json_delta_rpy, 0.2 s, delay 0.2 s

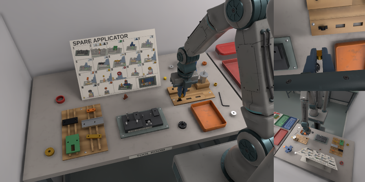R 466 64 900, 0 0 -100, -2 -100 0, 11. Base. Camera -194 429 1677, 68 -16 -72, -25 -97 -2

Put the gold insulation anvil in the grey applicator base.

{"arm": {"position": {"x": -14.1, "y": 42.6, "z": 0.2}, "grip": 0.00}}
